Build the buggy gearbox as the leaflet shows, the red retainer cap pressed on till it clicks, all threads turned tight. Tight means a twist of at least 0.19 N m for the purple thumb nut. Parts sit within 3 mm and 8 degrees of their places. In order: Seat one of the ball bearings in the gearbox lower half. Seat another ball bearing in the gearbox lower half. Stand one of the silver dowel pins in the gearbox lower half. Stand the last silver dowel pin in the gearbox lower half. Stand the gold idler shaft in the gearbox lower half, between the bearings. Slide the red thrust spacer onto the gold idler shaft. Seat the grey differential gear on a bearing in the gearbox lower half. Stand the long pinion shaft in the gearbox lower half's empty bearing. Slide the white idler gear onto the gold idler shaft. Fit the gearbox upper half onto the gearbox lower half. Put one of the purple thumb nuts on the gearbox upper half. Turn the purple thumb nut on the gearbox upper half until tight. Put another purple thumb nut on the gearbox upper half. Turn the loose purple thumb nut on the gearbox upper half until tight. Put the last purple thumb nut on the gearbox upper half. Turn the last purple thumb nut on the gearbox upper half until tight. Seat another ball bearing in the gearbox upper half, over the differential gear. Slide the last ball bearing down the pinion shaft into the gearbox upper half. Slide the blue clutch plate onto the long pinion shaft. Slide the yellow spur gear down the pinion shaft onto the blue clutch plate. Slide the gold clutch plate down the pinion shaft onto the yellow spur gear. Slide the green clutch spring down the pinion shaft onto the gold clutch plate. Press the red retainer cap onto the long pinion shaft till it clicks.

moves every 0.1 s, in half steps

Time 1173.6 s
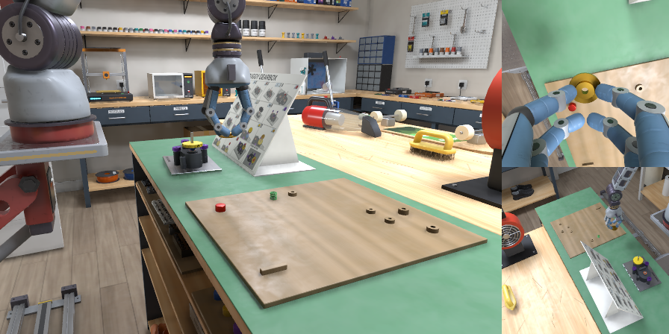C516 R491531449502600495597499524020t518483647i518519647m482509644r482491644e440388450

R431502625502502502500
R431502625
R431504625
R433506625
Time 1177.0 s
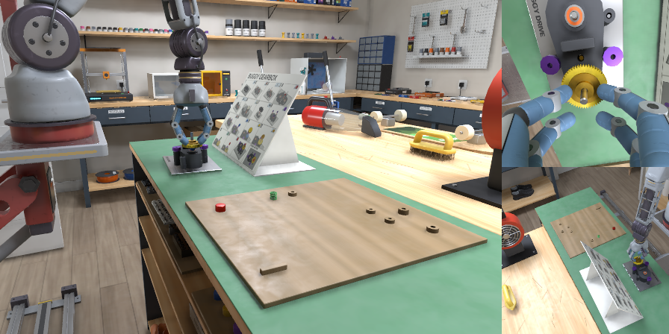C516 R464546499501600496597500523029t518477647i518522647m482521647r482479647e440394483

Rt500499500r500498500
Rt500501500
hold
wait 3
R500488500
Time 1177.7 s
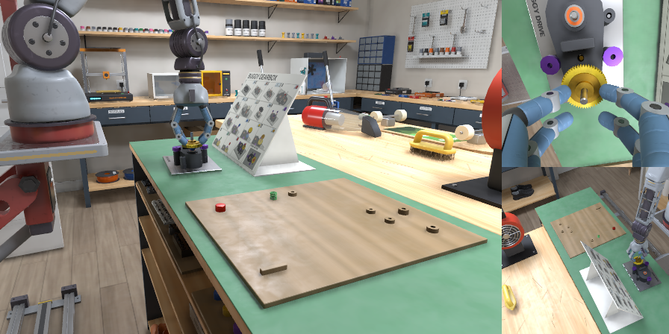C516 R464546499501600496597500523031t518477646i518524647m482523646r482477647e440394483

R500470500
R513454485
R534450459498500498500
R556458433496500498500
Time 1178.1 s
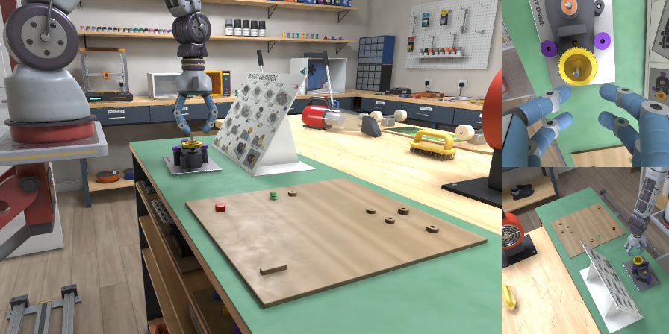C516 R468538495502600496597500523031t518477646i518524647m482523646r482477647e435390475

R571472413494500499500
R580484402494500499500
R581490398492500499500
R583496398490500499500
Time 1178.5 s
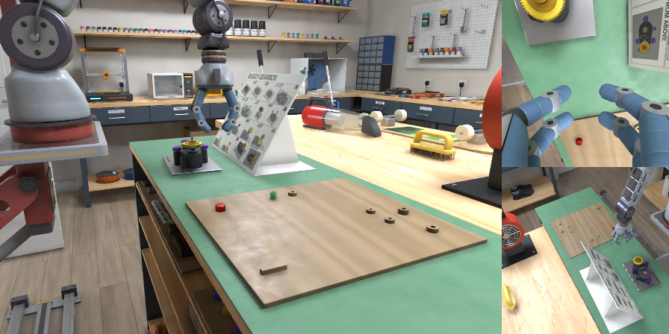C516 R485534473502600491597500523031t518477646i518524647m482523646r482477647e439389464

R583500398490498497500
R583504398492498497500
R583508398492500497500
R583518400490500497500
